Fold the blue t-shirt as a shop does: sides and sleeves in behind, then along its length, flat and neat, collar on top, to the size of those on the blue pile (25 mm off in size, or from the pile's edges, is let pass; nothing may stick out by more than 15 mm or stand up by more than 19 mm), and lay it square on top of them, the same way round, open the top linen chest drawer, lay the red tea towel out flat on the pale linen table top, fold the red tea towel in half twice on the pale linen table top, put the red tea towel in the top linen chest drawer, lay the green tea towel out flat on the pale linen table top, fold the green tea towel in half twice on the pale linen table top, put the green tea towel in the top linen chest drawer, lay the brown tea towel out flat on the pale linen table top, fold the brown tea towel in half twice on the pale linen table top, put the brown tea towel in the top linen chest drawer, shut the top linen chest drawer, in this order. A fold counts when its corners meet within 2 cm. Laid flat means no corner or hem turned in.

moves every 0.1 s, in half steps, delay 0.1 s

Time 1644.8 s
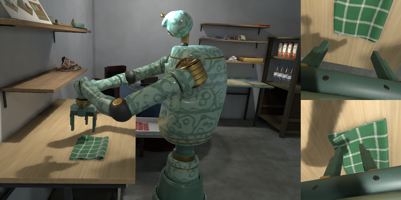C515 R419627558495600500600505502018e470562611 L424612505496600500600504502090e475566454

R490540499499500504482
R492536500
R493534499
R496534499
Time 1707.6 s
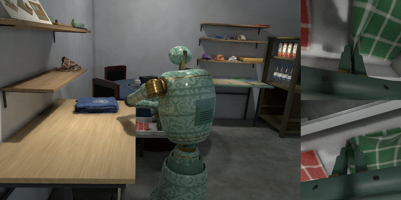C515 R527688751512599501599488504014e589615737 L529688698512599500599488503005e468612656

R517498500 L517500500 B505507500
R513498498 L514500500 B503505500
R508500500 L508500500 B502503500
hold
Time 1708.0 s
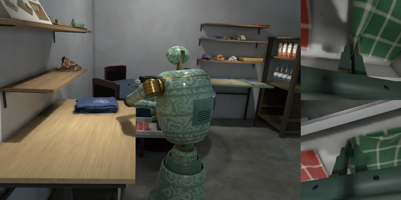C515 R527688750512599501599488504014e589615737 L529688698512599500599488503005e467613656

hold
hold
hold
R494502500501500496500 L494502500501500496500
R489506500500500492500 L489506500500500492500
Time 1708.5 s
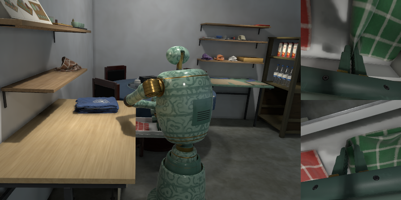C515 R527688751513599501599487504014e588615737 L529688698513599501599487503005e466613656

R486506500500500489500 L486506498500500489500
R486504500501500490500 L486506498501500490500
R486502500501500490500 L486508498501500490500
R487502499501500490500 L487508499500500489500
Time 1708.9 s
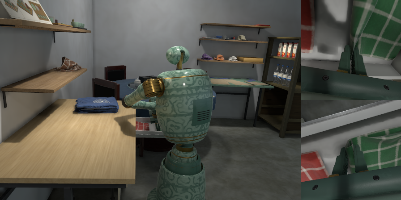C515 R524690751520598501598480504014e579615735 L526689698520598501598480503005e462615652

R487502499501500487500 L486506500500500489500
R486502500501500487500 L484506499500500489500
R484502499501500487500 L484506499501500487500
R486502500503500489500 L486504498501498487500
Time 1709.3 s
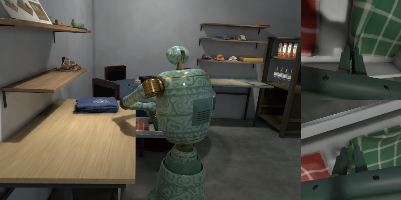C515 R521690751529596501596471504014e570614731 L523690698529596501596471503005e459616647

R484500499503500489500 L487504499500500489500
R487500499501500490500 L487504499501500490500
R493500499501500493500
L496502499
